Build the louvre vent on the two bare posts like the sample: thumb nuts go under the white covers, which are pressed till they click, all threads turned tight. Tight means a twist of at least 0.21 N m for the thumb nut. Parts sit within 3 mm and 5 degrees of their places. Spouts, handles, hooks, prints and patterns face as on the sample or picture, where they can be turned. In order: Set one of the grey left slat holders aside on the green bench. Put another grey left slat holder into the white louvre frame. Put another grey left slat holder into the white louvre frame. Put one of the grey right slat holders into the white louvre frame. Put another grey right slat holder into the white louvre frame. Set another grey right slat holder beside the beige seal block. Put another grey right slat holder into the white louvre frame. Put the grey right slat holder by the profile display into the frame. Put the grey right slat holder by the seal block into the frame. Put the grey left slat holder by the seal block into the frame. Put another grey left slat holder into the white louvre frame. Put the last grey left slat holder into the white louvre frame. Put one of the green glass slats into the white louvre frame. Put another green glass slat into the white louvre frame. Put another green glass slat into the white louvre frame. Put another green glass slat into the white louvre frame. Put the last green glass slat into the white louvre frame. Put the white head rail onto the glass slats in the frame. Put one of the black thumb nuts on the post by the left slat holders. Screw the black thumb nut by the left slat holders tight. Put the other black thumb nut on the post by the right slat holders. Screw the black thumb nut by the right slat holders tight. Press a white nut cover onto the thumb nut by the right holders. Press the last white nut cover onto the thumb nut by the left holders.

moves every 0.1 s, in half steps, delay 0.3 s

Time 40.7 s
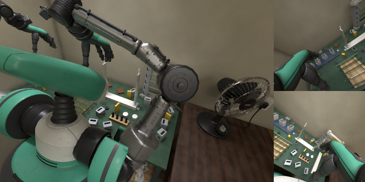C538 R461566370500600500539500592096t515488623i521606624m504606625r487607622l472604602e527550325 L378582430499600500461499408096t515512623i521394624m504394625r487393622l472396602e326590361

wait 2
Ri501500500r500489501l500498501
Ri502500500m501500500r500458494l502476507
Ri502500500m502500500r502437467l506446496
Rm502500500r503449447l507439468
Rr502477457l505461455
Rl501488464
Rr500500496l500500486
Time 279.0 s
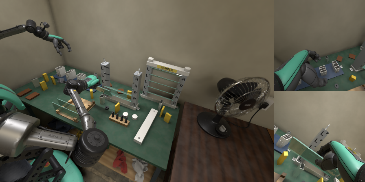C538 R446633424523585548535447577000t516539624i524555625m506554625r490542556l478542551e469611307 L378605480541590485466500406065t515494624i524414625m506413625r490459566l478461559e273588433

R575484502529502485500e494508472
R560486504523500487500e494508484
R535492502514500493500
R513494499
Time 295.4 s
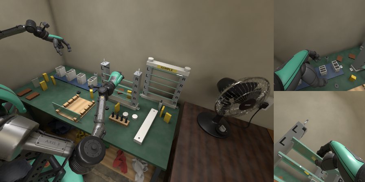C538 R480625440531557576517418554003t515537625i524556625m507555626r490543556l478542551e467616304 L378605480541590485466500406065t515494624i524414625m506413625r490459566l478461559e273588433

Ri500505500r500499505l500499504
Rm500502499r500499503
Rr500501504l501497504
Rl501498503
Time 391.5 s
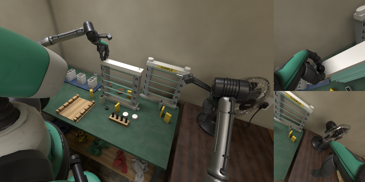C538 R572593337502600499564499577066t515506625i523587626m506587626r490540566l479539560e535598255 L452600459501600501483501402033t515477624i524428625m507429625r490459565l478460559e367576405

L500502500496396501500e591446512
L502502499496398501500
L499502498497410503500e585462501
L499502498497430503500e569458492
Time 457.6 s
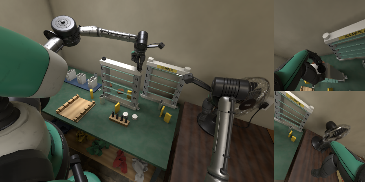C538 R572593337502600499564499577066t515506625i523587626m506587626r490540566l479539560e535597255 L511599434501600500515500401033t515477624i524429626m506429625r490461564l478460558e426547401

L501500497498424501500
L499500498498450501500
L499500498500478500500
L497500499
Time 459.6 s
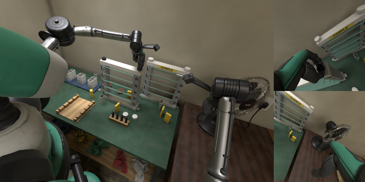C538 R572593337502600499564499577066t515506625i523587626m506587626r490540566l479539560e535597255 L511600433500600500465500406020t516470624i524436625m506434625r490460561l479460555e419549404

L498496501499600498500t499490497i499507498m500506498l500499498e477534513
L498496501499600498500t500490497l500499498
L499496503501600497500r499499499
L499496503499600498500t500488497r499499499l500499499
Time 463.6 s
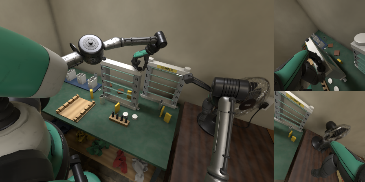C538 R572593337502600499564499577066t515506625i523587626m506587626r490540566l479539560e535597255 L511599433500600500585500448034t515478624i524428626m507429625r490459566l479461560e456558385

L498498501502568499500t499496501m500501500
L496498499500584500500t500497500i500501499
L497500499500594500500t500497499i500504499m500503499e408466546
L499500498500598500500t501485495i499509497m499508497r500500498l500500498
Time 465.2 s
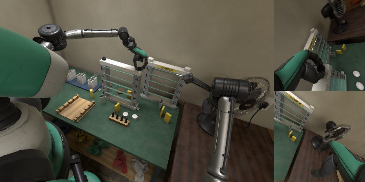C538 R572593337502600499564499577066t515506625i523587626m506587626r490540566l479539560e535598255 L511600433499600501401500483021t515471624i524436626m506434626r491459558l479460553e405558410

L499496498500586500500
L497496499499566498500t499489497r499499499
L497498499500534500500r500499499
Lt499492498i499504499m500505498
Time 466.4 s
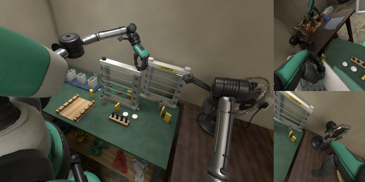C538 R572593337502600499564499577066t515506625i523587626m506587626r490540566l479539560e535597255 L511600433500600500421500562023t514474624i524437626m507434626r490457556l478458551e425565408

L499500498497398499500t500503500i500494499m500496499r500502502l500501502
L501502497500400500500t500502500i500495499r500501504l500501503e467460491
L502500499500400500500r500503505l501503504
L502500499498400501500r500501506l501501505
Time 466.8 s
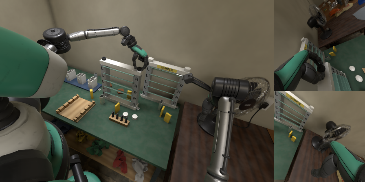C538 R572593337502600499564499577066t515506625i523587626m506587626r490540566l479539560e535597255 L511600433500600500400500501029t515476624i524433626m507431626r490457556l478458551e409561411

L502500499498398501500
L500500500500398500500r500499503l500500503e555458476
L501500502501398502500r500500502
L501500502501398502500r500500502l500500502
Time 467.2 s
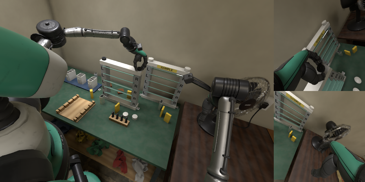C538 R572593337502600499564499577066t515506625i523587626m506587626r490540566l479539560e535597255 L511600433500600500425500434034t515477624i524428625m507428625r490460562l479461556e406553408

L502500499499398503500r500500502
L502500499499398503500
L501500497499398503500
L501500497498398501500
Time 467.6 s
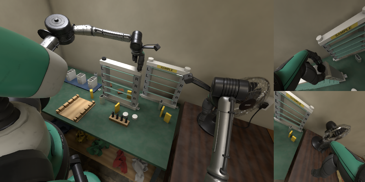C538 R572593337502600499564499577066t515506625i523587626m506587626r490540566l479539560e535597255 L511600433501600501489501401034t515477624i524428625m507428625r490460565l478461559e419547403

L501500497498404501500
L501502497499416503500
L501502497498436501500
L499500496498466501500
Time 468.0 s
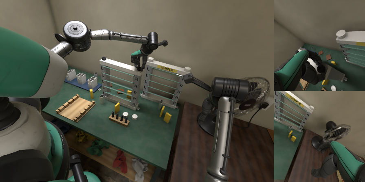C538 R572593337502600499564499577066t515506625i523587626m506587626r490540566l479539560e535597255 L511599433501600501559500420034t515477624i524428625m507428625r490460566l478461559e440549395

L497498499500490500500
hold
hold
L500500500500514500500t500496500i499502500m500504500
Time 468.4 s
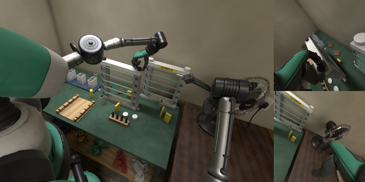C538 R572593337502600499564499577066t515506625i523587626m506587626r490540566l479539560e535597255 L512600433500600500585500448034t515477624i524428625m507428625r490460566l478461559e455558385

L500500500500532500500t500495500i499503500m500505500
L498498501500556500500i500503500m500505500e436456542
L497498499500578500500t500496500i500503501m499500500
L497500499500592500500i500503501m500499500
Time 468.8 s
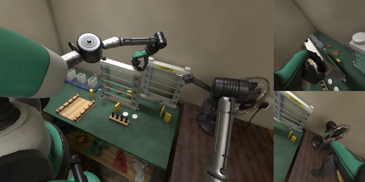C538 R572593337502600499564499577066t515506625i523587626m506587626r490540566l479539560e535597255 L512600433500600500581500442031t515476624i524429625m507430625r490460566l478461559e454557386

L497500499500598500500t499501500i500504500e402476548
L497500499500600500500t500489497i499504498m500506498r500500499
L497498499500600500500t502476491i499511496m499513495r500500497l501500498e405498538
L499498498499600498500t503466486i498515495m499517493
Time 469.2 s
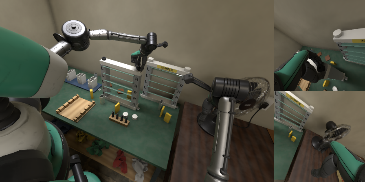C538 R572593337502600499564499577066t515506625i523587626m506587626r490540566l479539560e535598255 L512600433500600500536500407026t516473625i524433626m506431625r490460566l478461559e438549396

L497498499501600497500i498515495r500500497l501500497
L498496501501602497500i498516495m500516494r500500497e425532527
L500496500499600498500t501471488i498515495r500500497l500500498
L500496500499600498500t501474490i498513496m500515495r500500497l500500498
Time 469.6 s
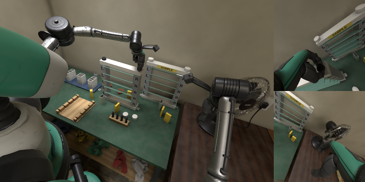C538 R572593337502600499564499577066t515506625i523587626m506587626r490540566l479539560e535597255 L511600433499600500463500407020t517469624i524435625m506434625r490460564l479461557e418549405

L500496500499600498500t500479492i498510497m499512496r500500497l500499498e479532512
L500496500501600497500t500480493i499509497m499511496l500499498
L500496500502600499500t500483494i499508498m499510496r500499497l500499498
L500496500502602499500t499484495i499507498m500509497l500499498
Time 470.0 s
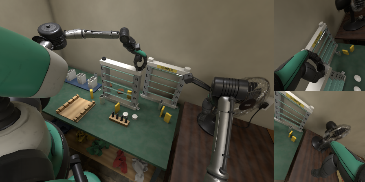C538 R572593337502600499564499577066t515506625i523587626m506587626r490540566l479539560e535598255 L511600433499600500410499456020t516469624i524435625m507434625r490460560l479460555e406557410

L502496499501602497500t499485496i499506499m500508497l500499498
L501496497501592497500r499499499
L501496497502578499500
L501496497500550500500t498486495i499505498m500507497r499498499
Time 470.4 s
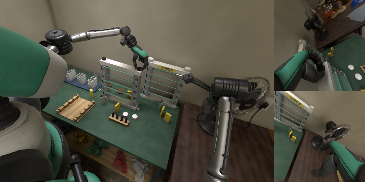C538 R572593337502600499564499577066t515506625i523587626m506587626r490540566l479539560e535597255 L511600433499600500404499528021t516470624i524435625m506434625r490459557l478459552e411563411

Lt498488496i499504498m500506497
Lt498489497i499503499m500505498
Lt498486496i499504499m500506498
Lt499484495i499506498m500507497
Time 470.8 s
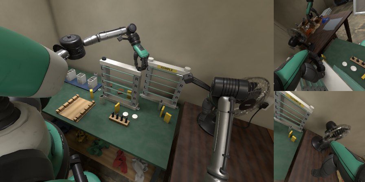C538 R572593337502600499564499577066t515506625i523587626m506587626r490540566l479539560e535597255 L511600433501600500427501569021t516471624i524435625m506434625r490458556l478458551e427566407

L501496496501490502500t499493498i500503499m500503499e484490504
L501496496501474502500t500501500i500499500m500499500
L501496497501446502500t500501500i500498500
L499496498500418500500t501501500i500497500m500498500
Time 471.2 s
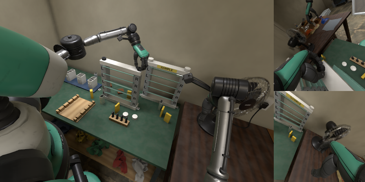C538 R572593337502600499564499577066t515506625i523587626m506587626r490540566l479539560e535597255 L511600433500600500427501568021t516471624i523435625m506434625r490457556l478458551e428566407

L497498499500404500500t501501500i500497500m500497500e413480512
L499500498500400500500t501502500i500497500m500496500
L501500497500400500500t501503500i500499500
L501502497500400500500i500499500r500502502l500501502e478464491
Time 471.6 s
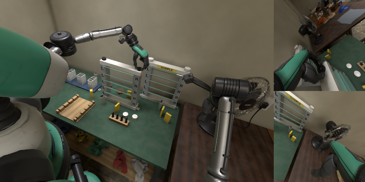C538 R572593337502600499564499577066t515506625i523587626m506587626r490540566l479539560e535598255 L511600433500600500404499529027t515474624i523433625m506432625r490457556l478458551e415564410

L500502500500398500500t500502500i500499501r500501504l501503503
L500500500500398500500i500498501r501503504l501502505
L500500500498398501500t499501500r500501506e548458479
L501500502498398501500r500500504
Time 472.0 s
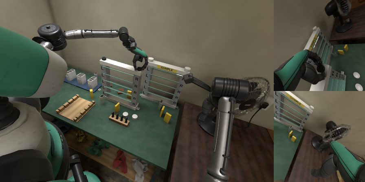C538 R572593337502600499564499577066t515506625i523587626m506587626r490540566l479539560e535597255 L511600433499600500410500457032t516477624i523431625m506429625r490458557l478459552e405558410

L501500502501398502500r500500504l500500502
L500500500501398502500e592476465
L500500500501398502500r500500502l500500502
L500500500499398503500
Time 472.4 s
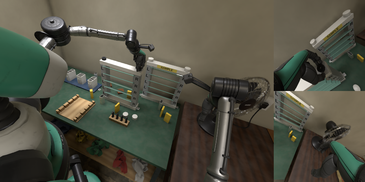C538 R572593337502600499564499577066t515506625i523587626m506587626r490540566l479539560e535598255 L511600433501600499463500407034t515478624i523429626m506429625r490459563l479461556e413550406

L501500497499398503500r500500501l501500502e606516451
L501500497499400503500
L501500497498410501500
L501502497498424501500
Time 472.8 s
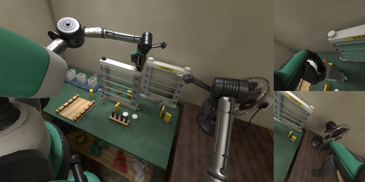C538 R572593337502600499564499577066t515506625i523587626m506587626r490540566l479539560e535597255 L511600433501600500535500406034t515478624i523429626m506429625r490460565l478461559e432547399

L499500498498452501500
L499500498500480500500
hold
hold
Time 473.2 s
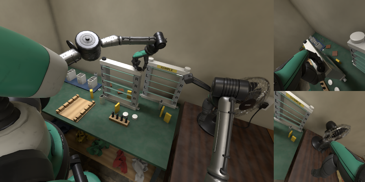C538 R572593337502600499564499577066t515506625i523587626m506587626r490540566l479539560e535597255 L512600433500600500583500444034t515478624i523429626m506429625r490460566l479461560e452556388

L498498501500514500500t500499500i500502500m501501500
L498500501500532500500t500495500i500506500m501505500
L498498501500558500500e436450540
L497498499500578500500t500495500i500506500m500505500
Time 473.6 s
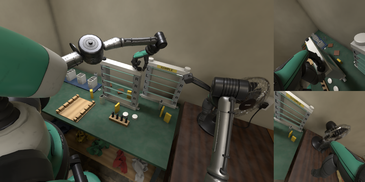C538 R572593337502600499564499577066t515506625i523587626m506587626r490540566l479539560e535597255 L512600433500600500585500447034t515478624i523429626m506429625r490460566l479461560e456558385

L497498497500592500500t500495500i500500499m499500500
L499498498500598500500t500496499i500503499m500502499
L499500498500600500500t501482495i499511497m500508497r500500498l500500498e400486542
L499500498500600500500t502470488i498519495m499515494r500500497
